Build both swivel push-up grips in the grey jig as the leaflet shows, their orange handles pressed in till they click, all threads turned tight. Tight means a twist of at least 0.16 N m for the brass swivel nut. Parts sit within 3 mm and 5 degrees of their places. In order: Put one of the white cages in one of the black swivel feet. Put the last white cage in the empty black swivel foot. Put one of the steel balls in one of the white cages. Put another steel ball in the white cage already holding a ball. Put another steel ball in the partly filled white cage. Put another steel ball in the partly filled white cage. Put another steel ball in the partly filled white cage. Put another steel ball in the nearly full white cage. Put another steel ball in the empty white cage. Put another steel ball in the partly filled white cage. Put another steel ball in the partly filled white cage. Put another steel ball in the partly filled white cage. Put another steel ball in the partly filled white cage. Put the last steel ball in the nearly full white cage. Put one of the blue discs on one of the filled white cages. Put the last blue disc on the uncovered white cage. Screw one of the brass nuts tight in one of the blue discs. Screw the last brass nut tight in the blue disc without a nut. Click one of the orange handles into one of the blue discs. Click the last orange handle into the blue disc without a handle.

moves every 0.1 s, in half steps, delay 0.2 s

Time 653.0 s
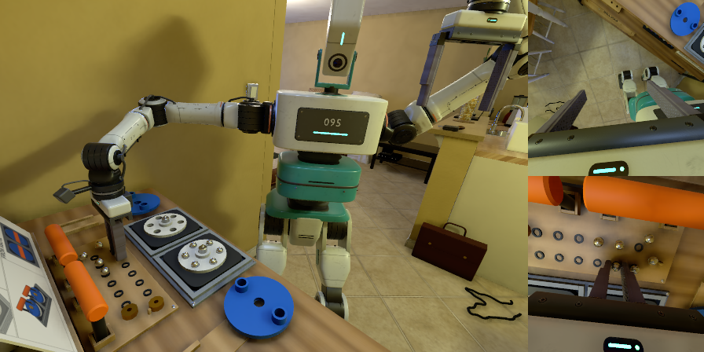C521 R413613380499600499425500566018e413530454 L604507390500600500400500503128e661475424

R502480502
R505460507500500500494
R517450524
R531454546
R543470563
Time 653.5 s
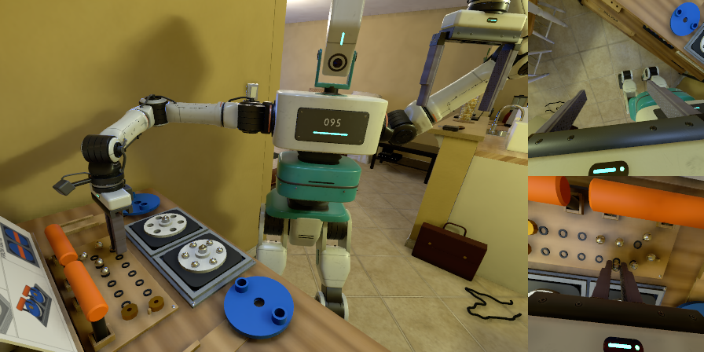C521 R414607381499600499425500566017e413530455 L604507390500600500400500503128e661475424

R548488572
R544500570e513510562
R539504559e512510552
R529518542e510506535
R519530528e508506521
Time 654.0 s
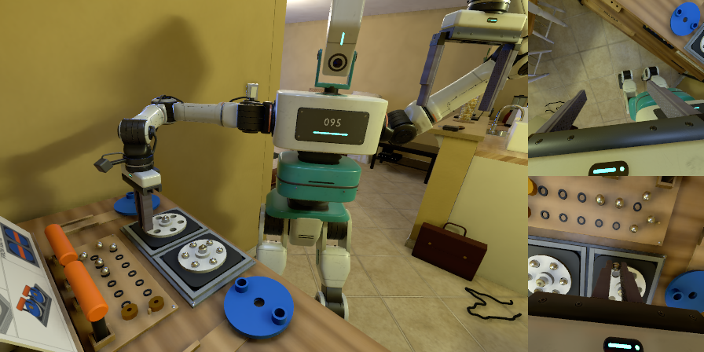C521 R425602398499600499425500566017e415531472 L604507390500600500400500503128e661475424

R509532513e503502510
R502526504
R500514500
hold
hold
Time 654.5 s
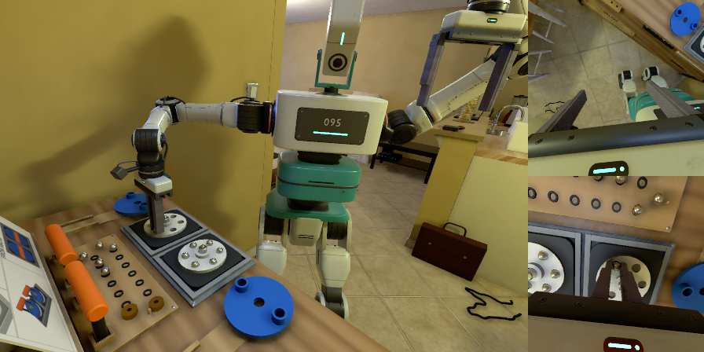C521 R429609403499600500425500566017e417532477 L604507390500600500400500503128e661475424

hold
R500500500500500500511
hold
hold
hold
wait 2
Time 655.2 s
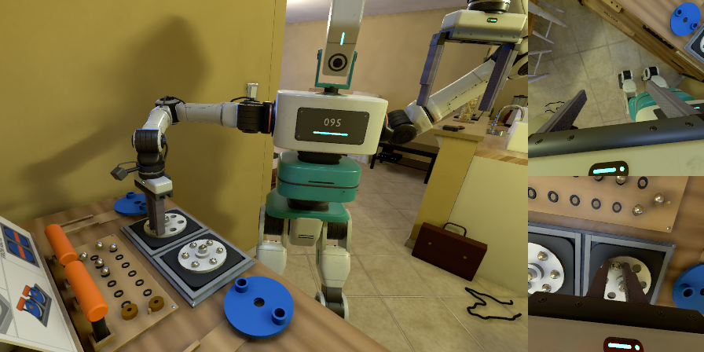C521 R429609403499600500425500566028e417532477 L604507390500600500400500503128e661475424

R498488500
R496464498
R480454486500504500500
R454462466500508500500
R433480452500510498500
R426498447500512498500
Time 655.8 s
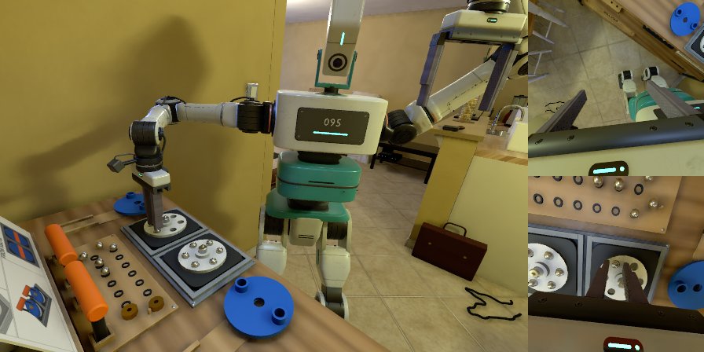C521 R427602402499600499426500567028e417532477 L605507390500600500400500503128e661475424

R431508452500510500500
R441512457500508502500
R455518469500506502500
R472524481500504502500
R485520490500504502500
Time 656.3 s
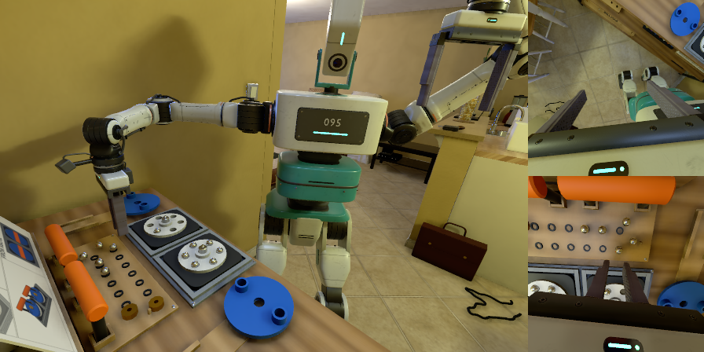C521 R409601389501600500433501574028e414530464 L604507390500600500400500503128e661475424

R494510497
hold
hold
hold
hold
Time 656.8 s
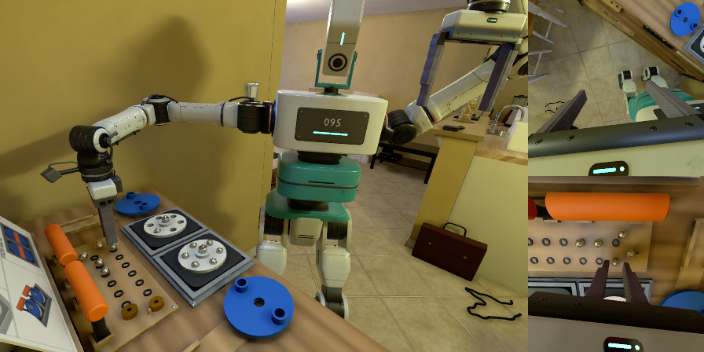C521 R405605386500600500435500576028e414530461 L604507390500600500400500503128e661475424

R500518500
R502536500
R502538500
R502530500
R500516500
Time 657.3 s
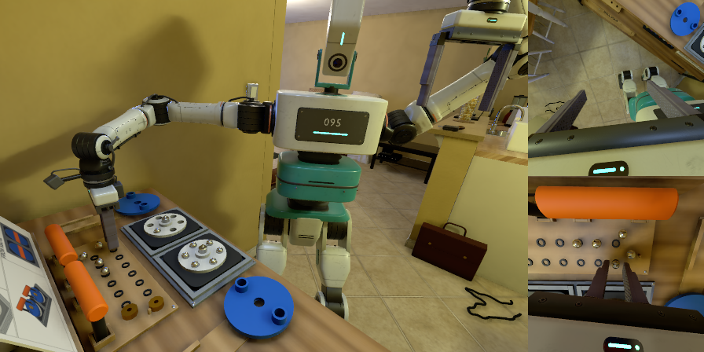C521 R405610387500600500435500576028e414530460 L604507390500600500400500503128e661475424

hold
R500500500
R500500500498498502485
hold
R500500500500500500500
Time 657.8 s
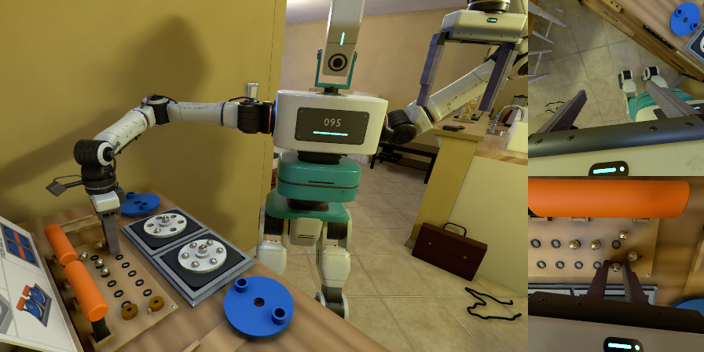C521 R405613387500600500435500576028e414530460 L604507390500600500400500503128e661475424

hold
hold
hold
R500496502
R500478502500500500494
R504456502
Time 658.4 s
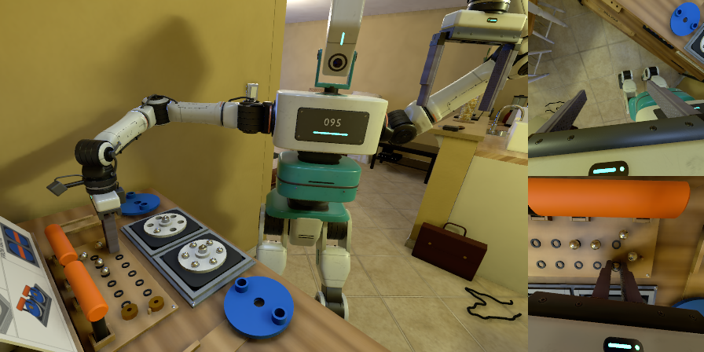C521 R405613387500600500434500575017e414530460 L604507390500600500400500503128e661475424

R514442518500498500500e505506527
R528440537500494500500e507510545
R543462559500492498500e511512562
R554486575502492498500e516508570
R557496581502494498500e522508573
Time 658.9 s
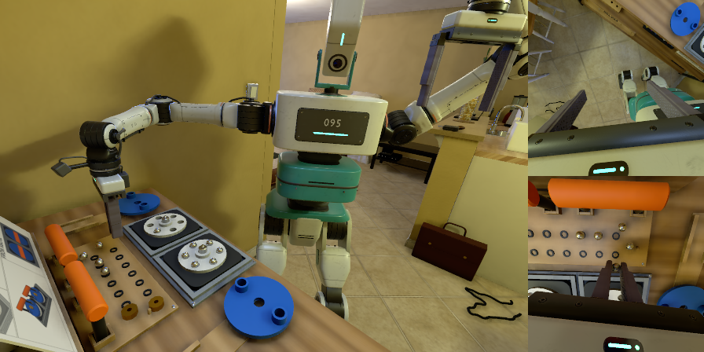C521 R408602391499600499433500574017e414531467 L604507390500600500400500503128e661475424

R557498581502494498500e527508580
R557500579502492498500e531510578
R557500579502492498500e536508573
R552506570502494498500e537506567
R543516559502494498500e534504554
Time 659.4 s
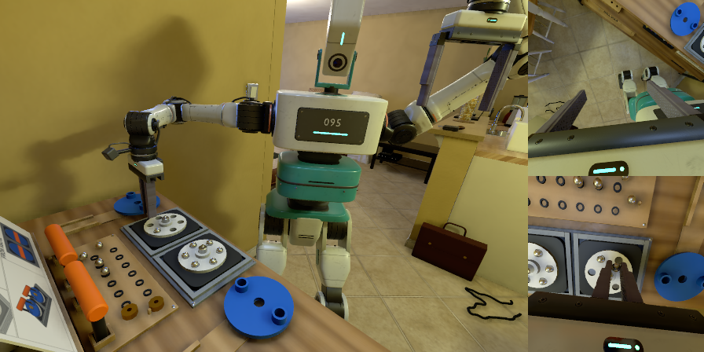C521 R423599412499600499428500569017e421534488 L604507390500600500400500503128e661475424

R528530537e524504539
R512540519
R503538506
R502528502
R500514500
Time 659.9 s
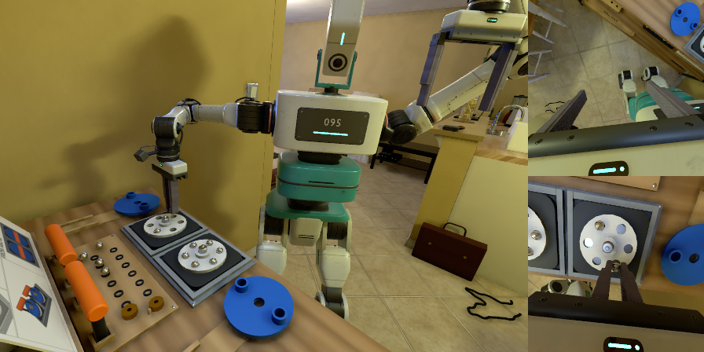C521 R433605425500600500425500566017e429535500 L604507390500600500400500503128e661475424

hold
hold
R500500500500500500511
hold
hold
hold
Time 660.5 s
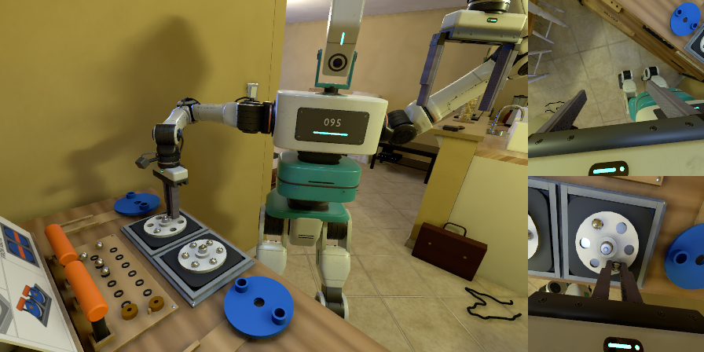C521 R433609425500600500425500566017e428534500 L604507390500600500400500503128e661475424

R500496498
R500476496498502500500
R497454490498506500500
R488454462500516500500e474502461
R476468431502528500500e454504428
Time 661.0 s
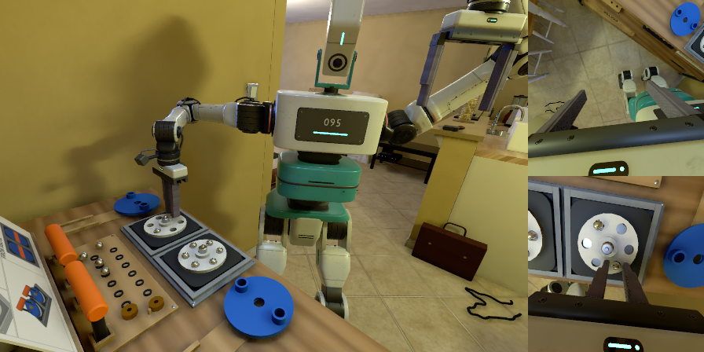C521 R433605425500600499426500567028e429534500 L604507390500600500400500503128e661475424

R470484412502534500500e449496405
R467498404500536500500e455486400
R467504402498536500500e465490401
R465504401498536500500
R467504402498536502500
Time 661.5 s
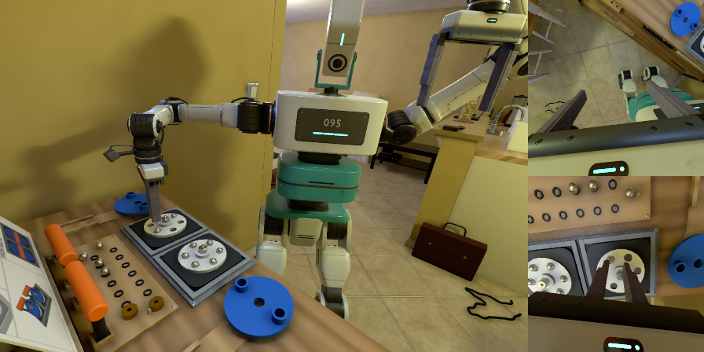C521 R426599404500600500447500585028e418533481 L604507390500600500400500503128e661475424

R467504402500534502500
R467504404498532502500
R468504410498532502500
R473506424498528502500
R479510437498522502500
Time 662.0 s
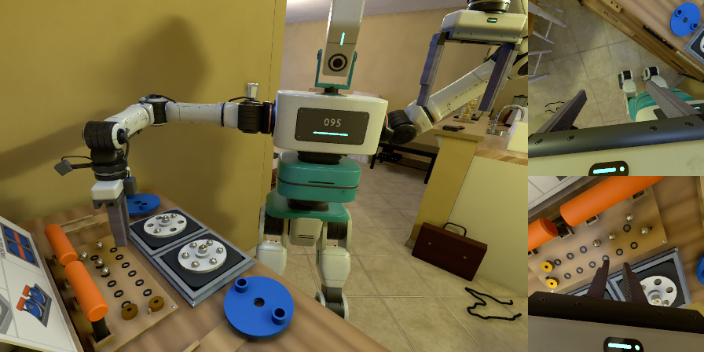C521 R417601377500600500477500597028e413530454 L604507390500600500400500503128e661475424

R485518458498516502500
R489522477498510502500
R493516491
R498504498500502500500
hold
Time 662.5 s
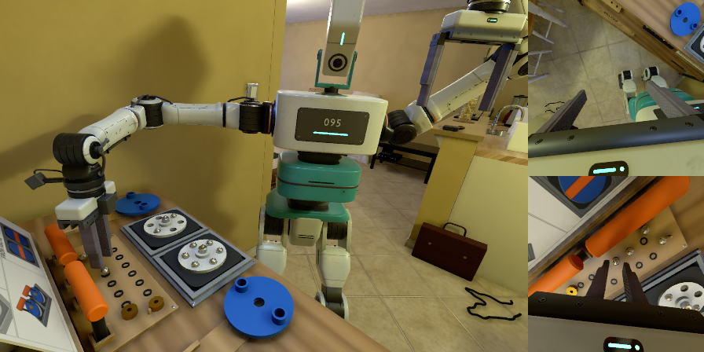C521 R413605365500600500494500600028e415529440 L604507390500600500400500503128e661475424

R500500500
hold
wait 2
R500500502
hold
hold
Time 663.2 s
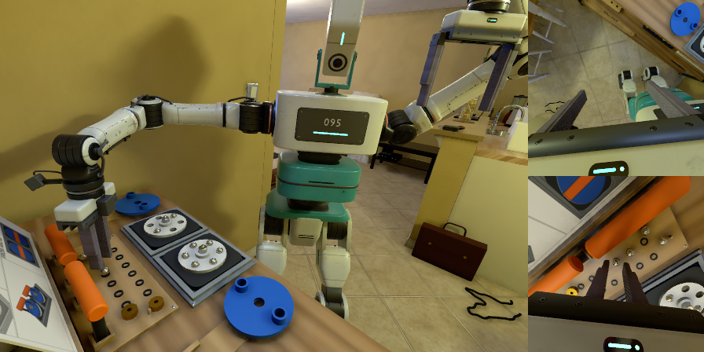C521 R412605365500600500494500600028e415529439 L604507390500600500400500503128e661475424

hold
R502518500
R504536500
R502540500
R500532498
R500518498
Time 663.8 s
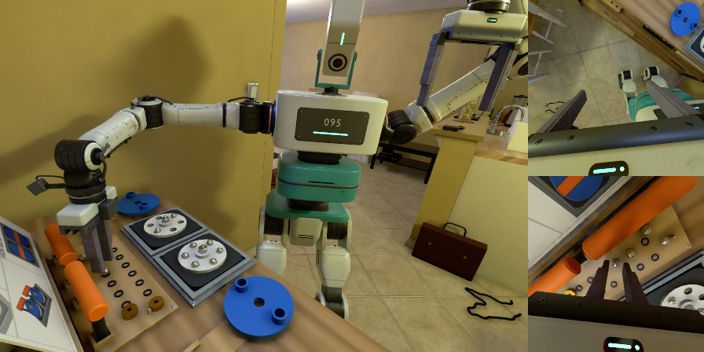C521 R413609365500600500494500600028e415530439 L604507390500600500400500503128e661475424

hold
hold
R500500502498500500485
hold
R500500500
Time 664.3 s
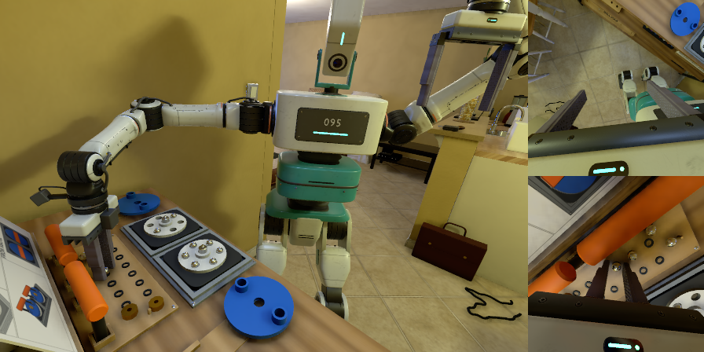C521 R413613365500600500494500600028e415530438 L604507390500600500400500503128e661475424

hold
hold
hold
R500496500500498500494
R502476502
R503454510
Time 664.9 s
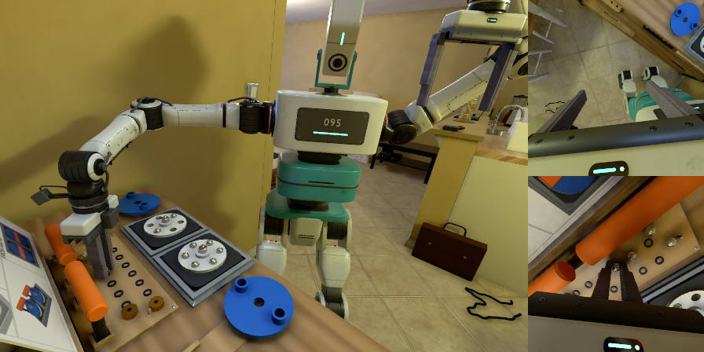C521 R413613365500600499494501600017e415530439 L604507390500600500400500503128e661475424

R508450539
R510458572
R513474592
R517490601e503508597
R518500605e509516598 Le498500500
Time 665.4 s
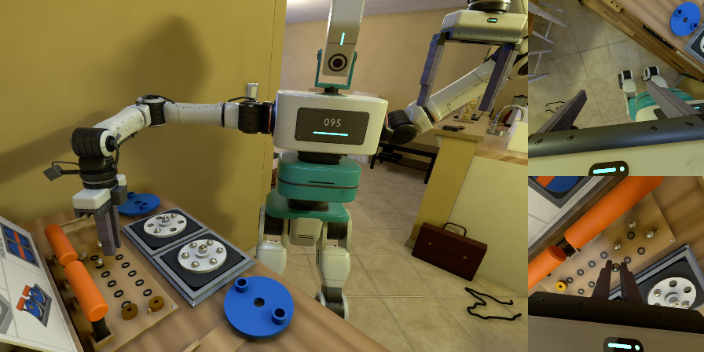C521 R415602375500600498493502600017e414529449 L604507390500600500400500503128e661475424

R518500605e517518599
R517500597
R514504586
R511516564
R507530543
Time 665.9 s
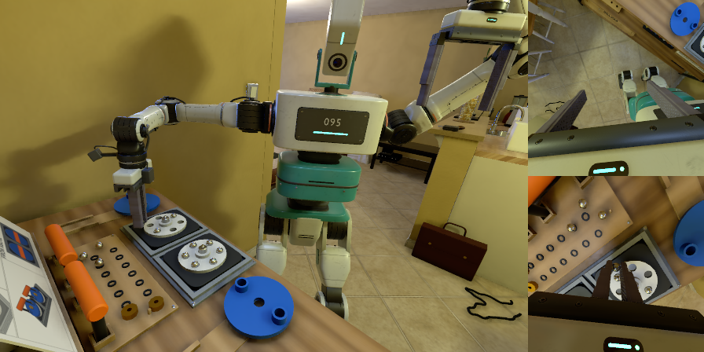C521 R419602403500600498493502600017e417533476 L604507390500600500400500503128e661475424

R503534523
R501528508e503506506
R500516502
hold
hold
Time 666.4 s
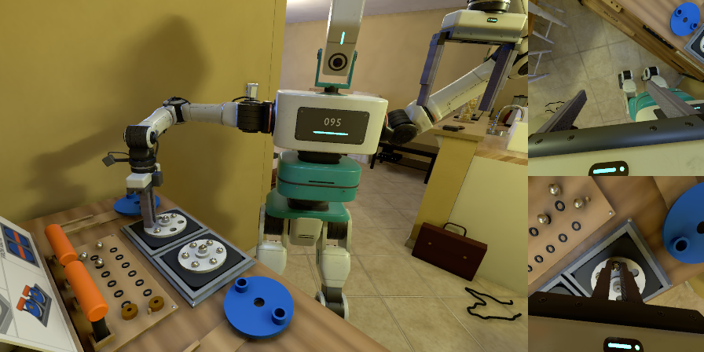C521 R420609411500600499493501600017e420533486 L604507390500600500400500503128e661475424

hold
hold
hold
R500500498
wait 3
R500498500500500500511
hold
R500500500
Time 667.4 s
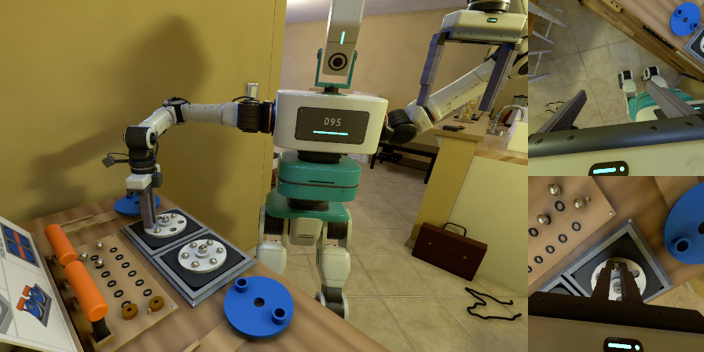C521 R420609410500600499493501600017e420533486 L604507390500600500400500503128e661475424

hold
hold
hold
R500486498
R498462496
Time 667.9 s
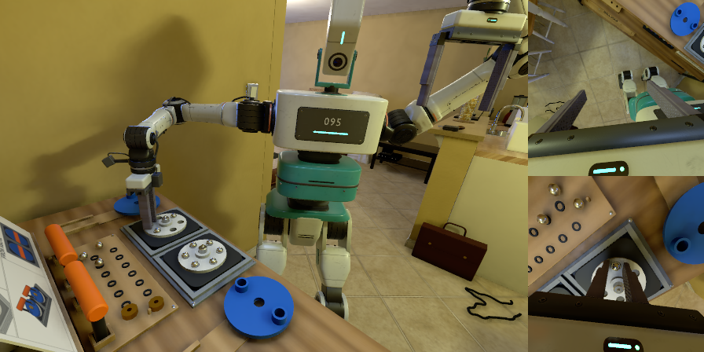C521 R420609410500600499493501600028e420533486 L604507390500600500400500503128e661475424

R491454477
R478462445
R469478418502502500500
R465494405
R463504405
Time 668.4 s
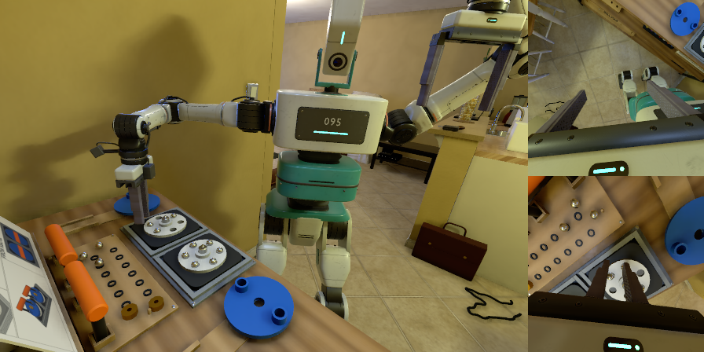C521 R417600402500600499494501600028e418532480 L604507390500600500400500503128e661475424

R462506409
R465508417
R472510428
R480516447
R486524468
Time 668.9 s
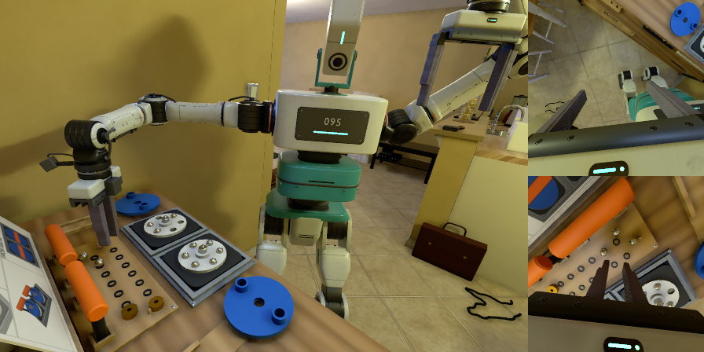C521 R408601378501600501494499600028e413529455 L604507390500600500400500503128e661475424

R490522485500500502500
R495510493
hold
hold
hold
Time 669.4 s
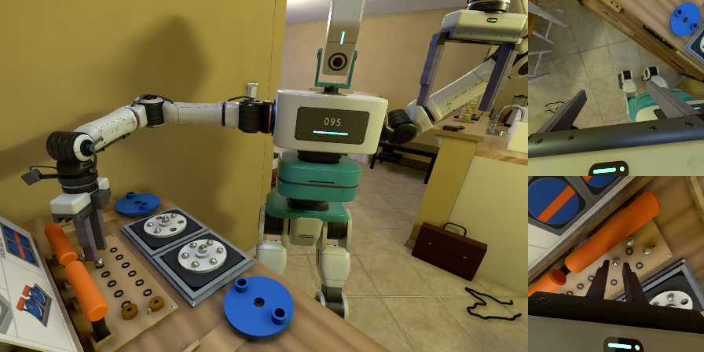C521 R405605371500600501494499600028e414529445 L604507390500600500400500503128e661475424

R500500500
R502510500
R502526500
R502536500
R500534498498500500500
R500524500
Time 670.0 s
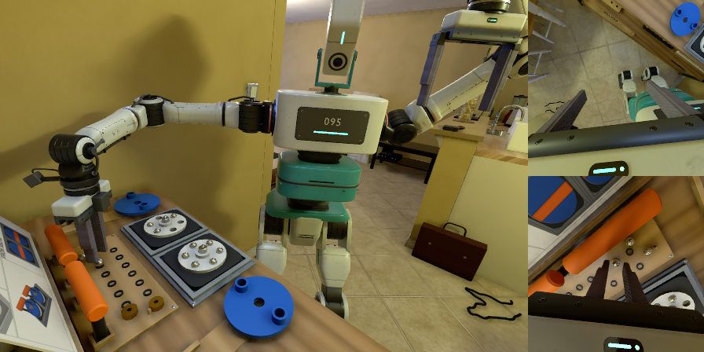C521 R405608372500600500494500600028e414529445 L604507390500600500400500503128e661475424

R500510500
hold
hold
R500500500500500500485
hold
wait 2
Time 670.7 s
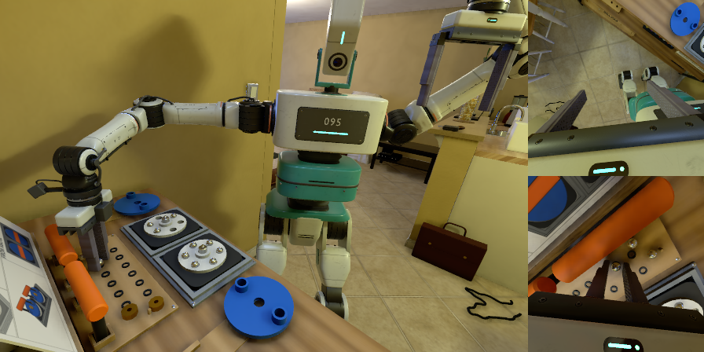C521 R406613371500600500494500600028e414530445 L604507390500600500400500503128e661475424

hold
hold
R500486500500500500494
R500460500
R512442516
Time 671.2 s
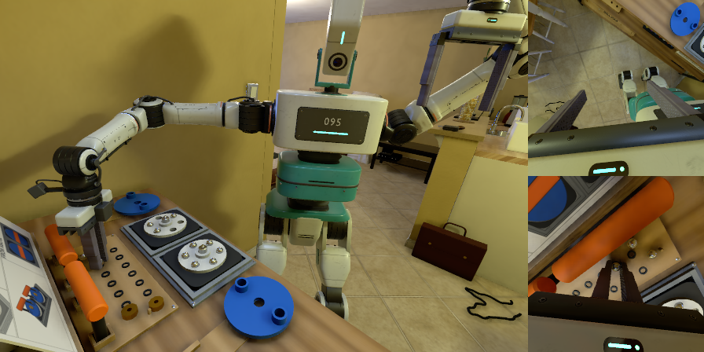C521 R406613372500600500494500600017e414530445 L604507390500600500400500503128e661475424

R532440540
R549454564
R561478580e503510577
R569494586e507518579 Le498502500
R570498587e511516576
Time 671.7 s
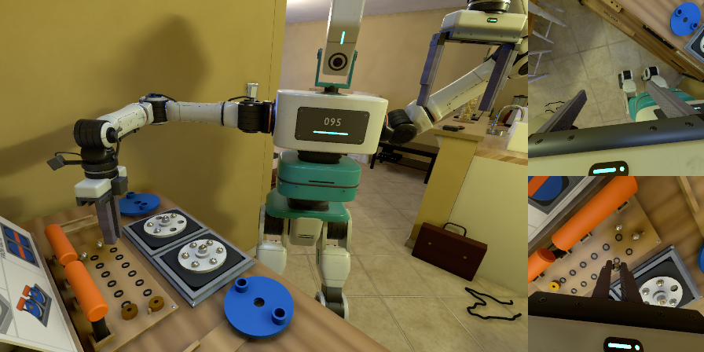C521 R413600382499600499494501600017e413529455 L604507390500600500400500503128e661475424

R570500589e517514576
R570500591
R569500586
R563504580
R551518564
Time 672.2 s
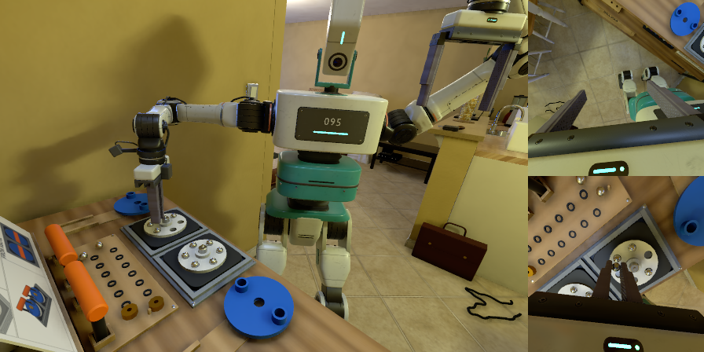C521 R432599405499600499494501600017e417533478 L604507390500600500400500503128e661475424

R534536540
R516544520e507500511
R505538507e502502502
R502524502e500500498
R500510500e500500498
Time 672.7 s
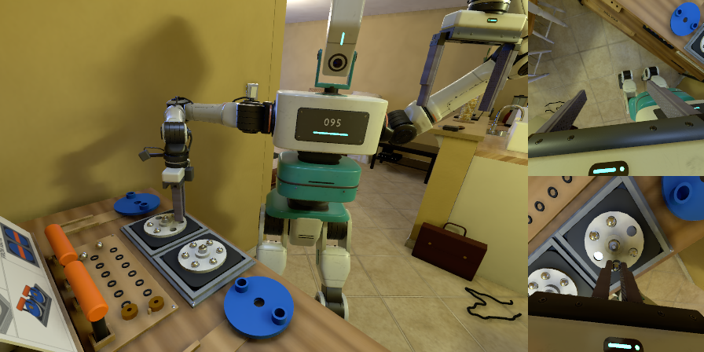C521 R441606417500600500494500600017e422533490 L604507390500600500400500503128e661475424

hold
R500500500
hold
R500500500500500500511
hold
hold
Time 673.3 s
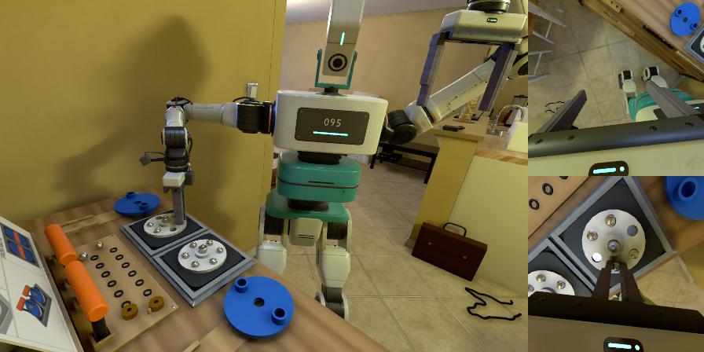C521 R441609417500600500494500600017e422533490 L604507390500600500400500503128e661475424

hold
hold
hold
R498486500
R496462498500502500500
